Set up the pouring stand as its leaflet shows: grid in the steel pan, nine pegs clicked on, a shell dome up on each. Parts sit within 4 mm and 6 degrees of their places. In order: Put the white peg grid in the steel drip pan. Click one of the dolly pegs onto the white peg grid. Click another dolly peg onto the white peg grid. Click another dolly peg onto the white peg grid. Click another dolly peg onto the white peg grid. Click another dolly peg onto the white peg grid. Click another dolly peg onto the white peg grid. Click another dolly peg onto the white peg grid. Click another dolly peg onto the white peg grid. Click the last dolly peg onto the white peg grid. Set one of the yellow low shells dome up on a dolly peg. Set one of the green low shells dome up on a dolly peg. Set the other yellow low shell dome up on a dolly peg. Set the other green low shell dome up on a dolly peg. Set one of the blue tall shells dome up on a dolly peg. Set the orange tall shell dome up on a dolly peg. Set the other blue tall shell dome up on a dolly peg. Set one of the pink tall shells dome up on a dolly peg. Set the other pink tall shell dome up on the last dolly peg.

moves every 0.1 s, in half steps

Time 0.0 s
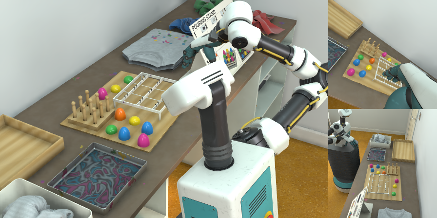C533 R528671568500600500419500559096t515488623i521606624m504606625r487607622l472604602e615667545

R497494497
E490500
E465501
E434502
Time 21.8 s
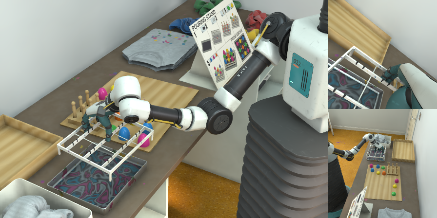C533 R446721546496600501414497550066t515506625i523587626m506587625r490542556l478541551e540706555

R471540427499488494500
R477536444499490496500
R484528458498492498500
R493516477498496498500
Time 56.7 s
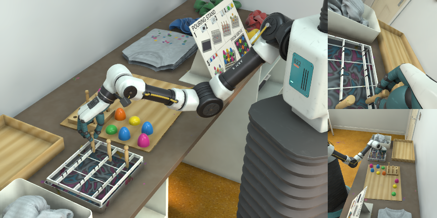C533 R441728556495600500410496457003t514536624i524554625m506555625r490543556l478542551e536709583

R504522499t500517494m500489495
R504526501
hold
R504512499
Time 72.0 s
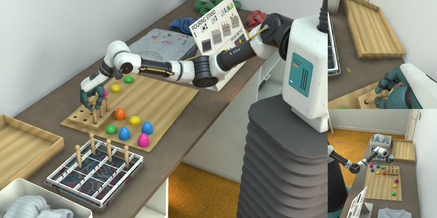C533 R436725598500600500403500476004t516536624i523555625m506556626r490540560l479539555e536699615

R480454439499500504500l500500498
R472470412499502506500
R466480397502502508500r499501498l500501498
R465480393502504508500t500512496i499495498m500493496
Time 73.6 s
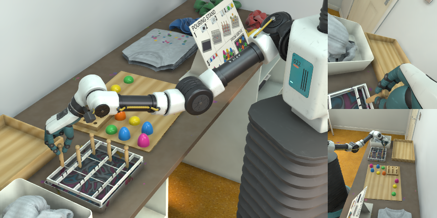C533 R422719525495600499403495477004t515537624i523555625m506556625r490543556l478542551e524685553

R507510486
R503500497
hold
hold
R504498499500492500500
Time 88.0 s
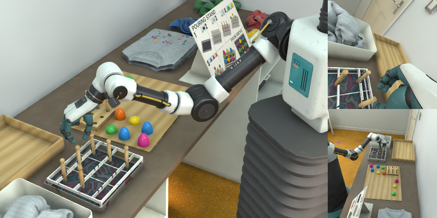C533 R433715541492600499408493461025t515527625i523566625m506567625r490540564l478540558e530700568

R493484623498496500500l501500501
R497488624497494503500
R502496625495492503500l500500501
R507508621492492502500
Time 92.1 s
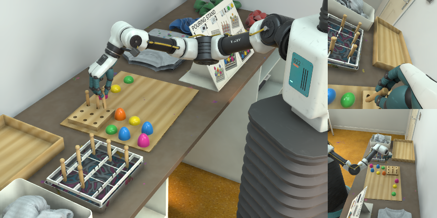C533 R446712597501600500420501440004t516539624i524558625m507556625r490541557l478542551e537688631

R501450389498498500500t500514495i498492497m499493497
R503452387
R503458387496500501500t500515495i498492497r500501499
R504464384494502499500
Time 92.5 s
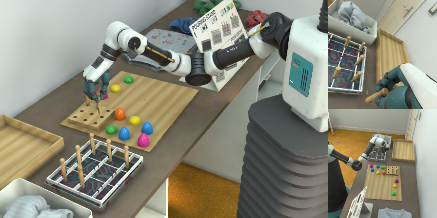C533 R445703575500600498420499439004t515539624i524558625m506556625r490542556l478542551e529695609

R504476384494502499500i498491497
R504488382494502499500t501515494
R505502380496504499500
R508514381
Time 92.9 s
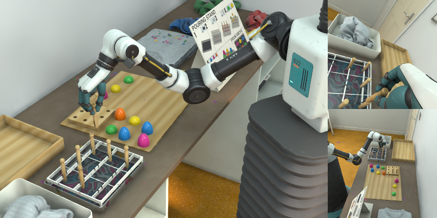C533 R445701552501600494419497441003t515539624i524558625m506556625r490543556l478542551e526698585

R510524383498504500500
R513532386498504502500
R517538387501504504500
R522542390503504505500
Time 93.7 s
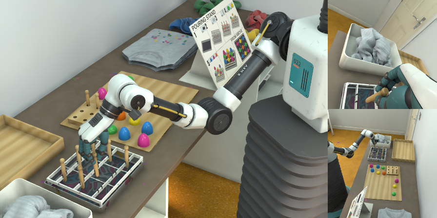C533 R451716511497600496417495444003t515539624i524558625m506556625r490543556l478542551e540702549

R515532468
R509516486
hold
hold
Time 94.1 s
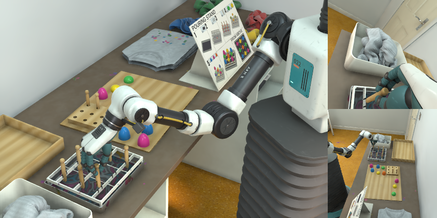C533 R453721507496600497417495444003t515539624i524558625m506556625r490543556l478542551e543703546

R504498501500494502500
R505498503498488502500
R505500503498486502500
R505500503498488502500t500514495i498490496
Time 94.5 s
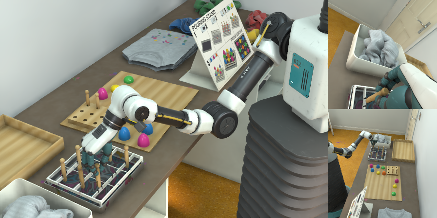C533 R453721507495600496421494439003t515539624i524558625m506556625r490543556l478542551e543704548

R504502501498492502500
R504504501
R504506499
R502508500
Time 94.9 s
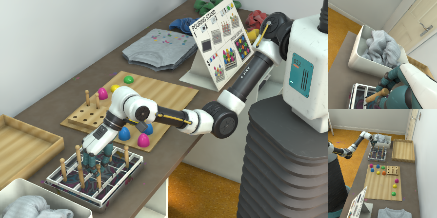C533 R453723508494600495423492437004t515539624i523558625m506556625r490543556l478542551e543705549

R502508500
R502508500
hold
hold
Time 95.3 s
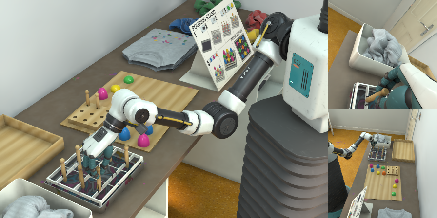C533 R453725507494600495423492437004t515539624i523558625m506556625r490543556l478542551e544705549

hold
R504504499502500500500
R504512499
R503516497
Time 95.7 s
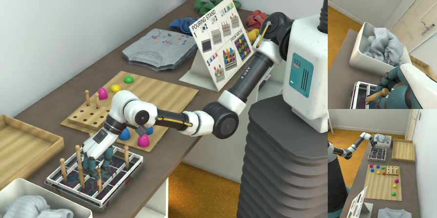C533 R453726507495600496423493437003t515539624i523558625m506556625r490543556l478542551e544706549

R502516498502500500500
R502520500
R502520500
R504522499502500500500
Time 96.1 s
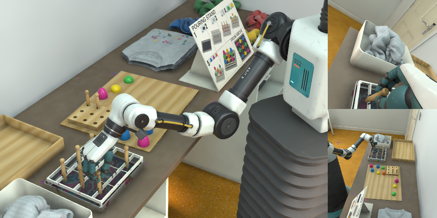C533 R453729507494600496423493436003t515539624i523558625m506556625r490543556l478542551e544706549

R504526499504500499500
hold
hold
R504508501
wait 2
R504502501t500507498i499495499m500497499
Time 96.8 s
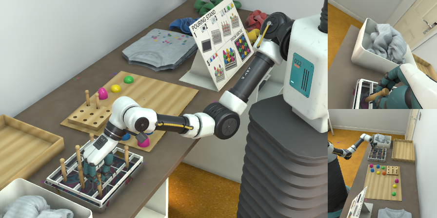C533 R453731507494600497423494436003t515539624i523558625m506556625r490543556l478542551e545706549

R504498501t500501500i500499500m500499500
R504496499t500498500i500502500m500502500
R504492499t500496500i500504500m500504500
R504474499t500490500i500509500m500510500r500499502l500499501
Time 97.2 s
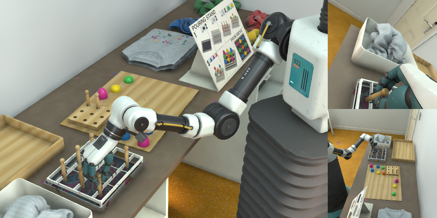C533 R453731507495600498423495436008t515536624i524560625m506558625r490543556l478542551e545706549

R501450504t500490500i500510500m500511500r500497503l500499503
R490436519500502500500t500493500i500505500m500507500r500498506l500499503
R477438542500504498500t500498500i500499500m500501500r500499504l501499505
R461450572500508498500r500500503l500500503
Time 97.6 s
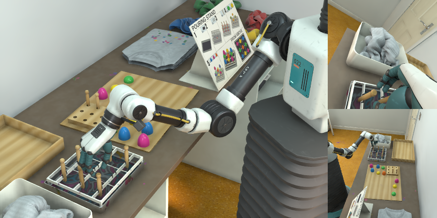C533 R451721511495600498422495437026t515527624i524568625m506568625r490540561l478540555e541704550

R454462595500508498500i500498500r500500502l500500503
R451472608497510497500r500500502
R454476611497510497500r500500502
R458480612500512498500r500500502l501500501
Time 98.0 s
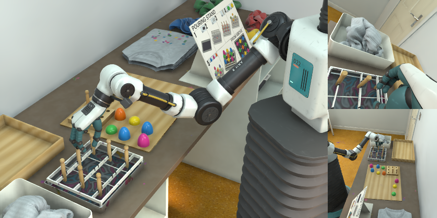C533 R442716531497600497418496442024t515527625i524566625m506566625r490540564l478540558e532701565

R460478612500512500500r500500502
R462476613500510500500r500500502
R467474614500510500500l500499501
R469474616500510500500
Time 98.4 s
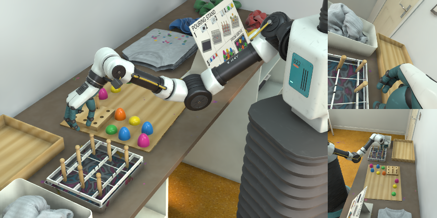C533 R434712553498600497414496449024t515527625i524566625m506566625r490540566l479540559e526698581

R473474617500510502500
R475476616503510503500
R480480617503510503500
R480486617502512502500
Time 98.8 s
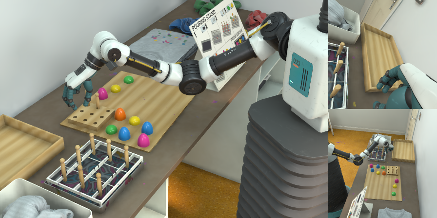C533 R429708577496600498411496454024t515527625i524566625m506566625r490540566l478539559e524693597

R480494619502512502500
R484506619502512500500
R488518618502514500500
R492530617502514498500
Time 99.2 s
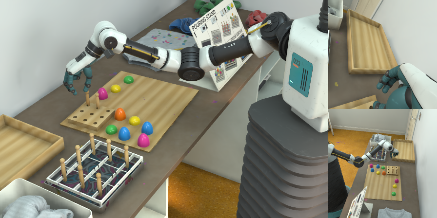C533 R425709600496600499408496462024t515527625i524566625m506566625r490540566l478539559e524688611

R495538612502514498500
R500544609502516498500
R504552600502516498500
R507560576502512498500
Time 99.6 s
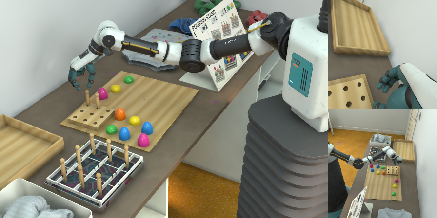C533 R425719622499600500404499472024t515527625i524566625m506566625r490540566l478539559e526684619

R507566550500508498500
R505562521
R505554505
R503532497
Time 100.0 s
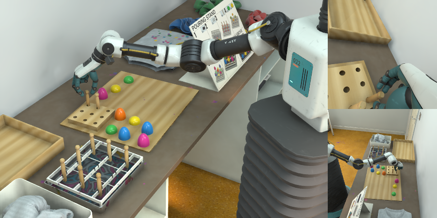C533 R425731628500600500403500475024t515527625i524566625m506566625r490540566l478539559e527685618

hold
hold
hold
hold
Rt500505500i500495500m500495500
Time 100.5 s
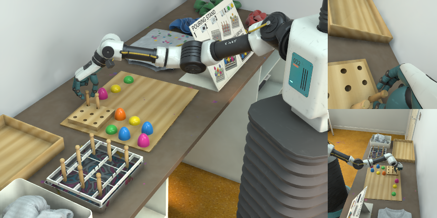C533 R425733628500600500403500475024t515527625i524566625m506566625r490540566l478539559e527686618

hold
Rt500505500i500495500m500495500
Rt500505500i500495500m500495500
Rt500505500i500495500m500495500
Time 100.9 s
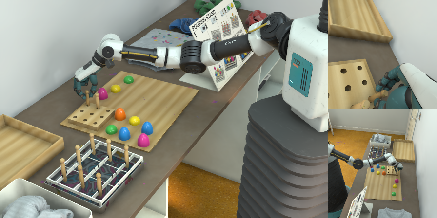C533 R425733628500600500403500475010t515534625i524559626m506559625r490540566l478539559e527686618

Rt500505500i500495500m500495500
Rt500505500i500494500m500495500
Rt500500499i500499500m500495500
Rt501506498i499497499m500498499
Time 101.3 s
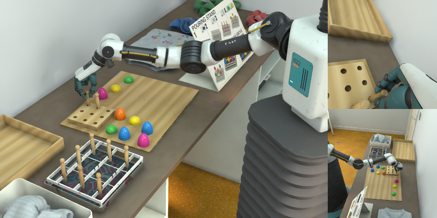C533 R425733628500600500403500475006t515534625i524556626m506555626r490540566l478539559e527686618

Rt502513495i498495497m500497497r500500498l501500498
R504492499t501516495i499494497m500497497r500500497
R504474499t501514496l501501497
R505452497t501512496i499493498m500495498r500500497
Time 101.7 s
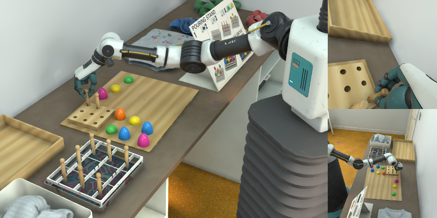C533 R425731628500600500403500475004t515538624i524557625m506556625r490540563l479540557e527686618

R505436485i498492497r500500497l501500498
R503434467500498498500t501512496m500494497r500500497l500500498
R502442436500494498500r500500497l500500498
R503452407499492496500i498492497l500500498
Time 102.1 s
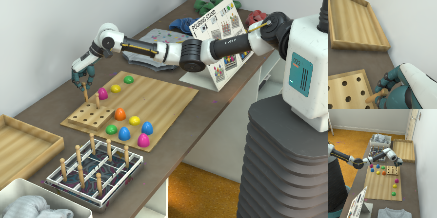C533 R425720620500600500404500473003t515538624i524556625m506555625r490540560l479540554e526685618

R507462386499490496500t502513495r500501497l500501498
R508466381500490498500t502514495i498491497m499494497l500501498
R512468380498492500500t502515495i497491497m499493497
R516470383498494500500t502516494i497490496r500501499l500501499
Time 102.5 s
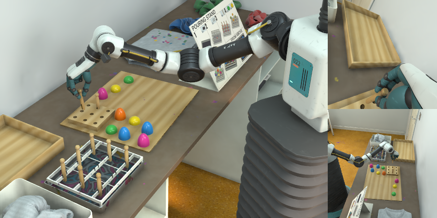C533 R426714597501600499405501467003t515538624i524557626m505555625r490541557l478541552e524689608

R519466385500494502500l500501499
R521462384501494504500r500501499
R525456386502496508500r499501499
R530452389502498510500
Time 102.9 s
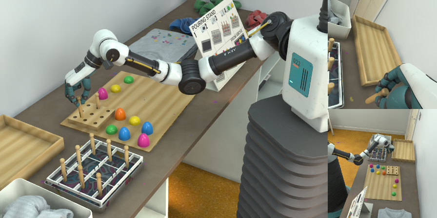C533 R429707575498600500407498465002t515539624i524556625m505555625r490542556l478542551e523693595

R538452389503500514500
R543456392504504516500
R552474394503506514500
R558494396502506510500
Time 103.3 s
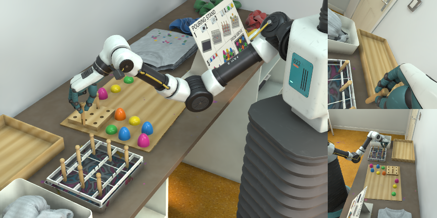C533 R437701554488599503406490467002t515539624i524556625m505555625r490542556l478542551e527699578

R566518401501506504500
R569534406498508498500
R570544412497508495500
R570550418496506493500
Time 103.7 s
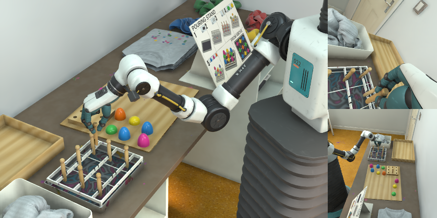C533 R450708536489599502405490472002t515539624i524556625m505555625r490542556l478542551e539707561

R567554427496504493500
R561552437496504493500
R549548452496504493500
R534542468
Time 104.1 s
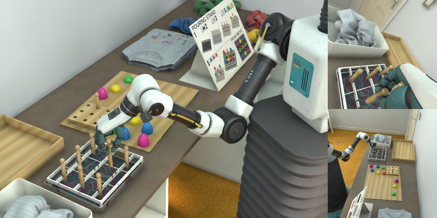C533 R460718524494600499403494475002t515539624i524556625m505555625r490542556l478542551e551711550

R519526483
R509508494500500498500
hold
hold
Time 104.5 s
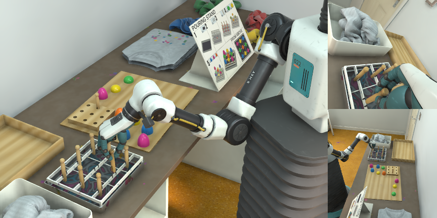C533 R462721523495600499403495475002t515539624i524556625m505555625r490542556l478542551e554712549

hold
R502498500498498502500
R504500501497496505500
R505502503497496507500
R505502503497496505500
